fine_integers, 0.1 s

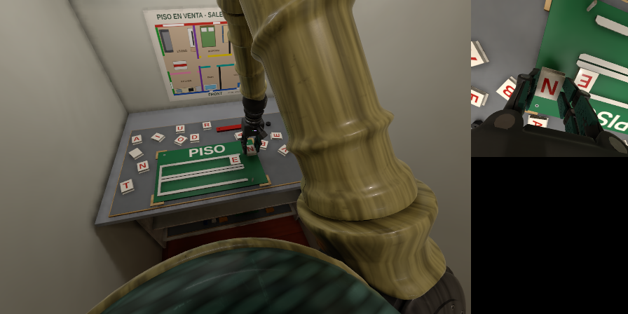R 615 -338 77, 1 0 -100, 22 98 0, 44. Head -25 48. Camera 121 -33 650, 61 -28 -74, -42 -91 0
61500,-33755,7675,3396,31115,-24,4373,-4360,8386

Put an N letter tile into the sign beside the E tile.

59928,-32830,7296,3490,31190,38,4084,-4355,8383
